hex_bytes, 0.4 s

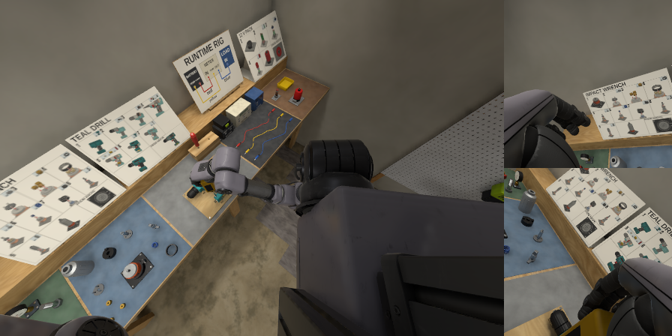R -186 627 255, -4 100 1, -99 -4 14, 32, tips -4 22 121, 22 66 124, 5 74 126, -14 80 122, -32 66 109. L -451 225 42, 0 100 0, 99 0 -12, 96, tips 15 12 123, 26 -105 124, 5 -106 125, -16 -106 122, -40 -102 103. Base. Head -83 62. Camera 1723, 0 89 46, 100 0 0

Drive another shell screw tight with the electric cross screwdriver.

7EC83B866800800800D18800800800800800800800800800800800800800800800800800800800800800000800800800800800800800800800800800800800800800800800800800800
